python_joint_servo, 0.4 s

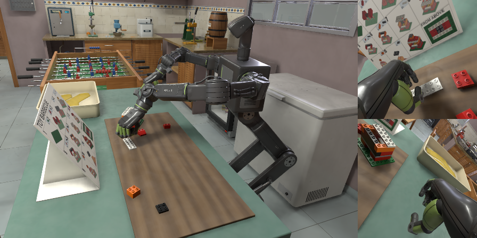R joints 95 52 -90 119 61 -75 65, 487 -174 88, 1 -1 -100, 99 10 0, 27, tips 16 18 106, 17 76 108, 6 43 74, -10 40 66, -21 39 60. L joints 102 39 -111 85 64 -66 79, 621 246 44, 0 -1 -100, -92 -40 1, 2, tips 17 -35 106, 18 -60 108, 6 -43 74, -10 -40 66, -21 -39 59. Torso joints 346. Base. Camera 606 1222 581, -19 -89 -42, -98 19 4
right.servo_j([1.656, 0.916, -1.564, 2.081, 1.065, -1.314, 1.127])
right.gripper.move(0.027)
right.move_thumb(0.016, 0.018, 0.106)
right.move_index(0.017, 0.076, 0.108)
right.move_middle(0.006, 0.043, 0.074)
right.move_ring(-0.010, 0.040, 0.066)
right.move_little(-0.021, 0.039, 0.060)
left.servo_j([1.778, 0.673, -1.936, 1.478, 1.117, -1.151, 1.376])
left.gripper.move(0.002)
left.move_thumb(0.017, -0.035, 0.106)
left.move_index(0.018, -0.060, 0.108)
left.move_middle(0.006, -0.043, 0.074)
left.move_ring(-0.010, -0.040, 0.066)
left.move_little(-0.021, -0.039, 0.059)
torso.move(0.346)
base.move(0.000, 0.000, 0.000)

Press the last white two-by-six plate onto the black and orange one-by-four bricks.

right.move_thumb(0.016, 0.017, 0.106)
right.move_middle(0.006, 0.044, 0.074)
left.servo_j([1.757, 0.689, -1.938, 1.490, 1.102, -1.109, 1.343])
left.gripper.move(0.012)
left.move_thumb(0.017, -0.028, 0.107)
left.move_index(0.017, -0.066, 0.108)
left.move_middle(0.006, -0.043, 0.073)
